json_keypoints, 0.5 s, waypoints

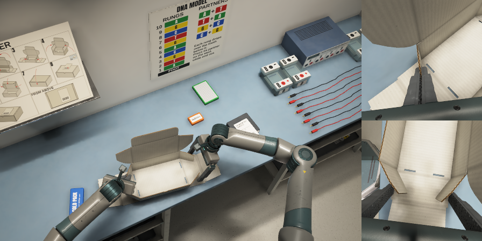R 632 -126 43, 0 33 -94, 100 -1 0, 127. L 674 177 37, 50 -35 -80, -57 -82 0, 2. Base. Camera -51 261 1685, 48 -21 -85, -32 -94 5
{"right": {"points": [632.3, -165.5, 156.5, 558.7, -125.2, 43.3, 706.1, -126.4, 43.1]}, "left": {"points": [614.5, 218.7, 132.2, 667.7, 168.1, 36.6, 680.3, 186.4, 36.5]}, "base": [0.0, 0.0, 0.000]}

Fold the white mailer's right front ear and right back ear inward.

{"right": {"points": [634.5, -115.6, 150.9, 589.5, -82.8, 35.3, 680.5, -83.7, 35.4]}, "left": {"points": [615.1, 217.5, 132.0, 668.6, 169.5, 35.4, 679.9, 186.0, 35.5]}, "base": [0.0, -0.6, 0.000]}
